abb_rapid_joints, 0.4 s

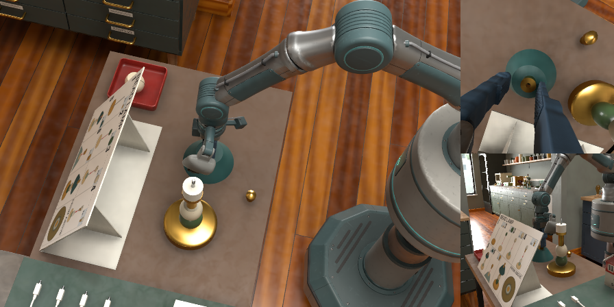R joints -30 59 82 0 39 0, 580 317 841, -1 -1 -100, -50 87 0, 48. Torso joints 260. Base. Camera 187 976 2241, 22 -43 -88, -81 -58 8
MoveAbsJ [-30.0,59.3,82.1,0.0,39.2,0.1], vmax, fine, tool0;
g_MoveTo 47.8;
Set_torso [259.8];
Set_base [0.0,0.0,0.0];

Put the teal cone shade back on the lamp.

MoveAbsJ [-29.6,60.9,81.7,0.0,37.8,-0.3], vmax, fine, tool0;
